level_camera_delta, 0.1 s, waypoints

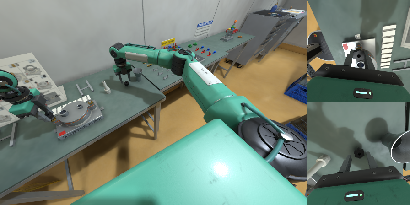R -203 469 599, 0 100 0, 89 0 46, 48. L -490 407 257, 0 100 0, -31 0 95, 32. Base. Camera 522, 0 77 64, 100 0 0

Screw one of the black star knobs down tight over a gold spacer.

R501500501500500500500 L500500500500500500468 B499501500
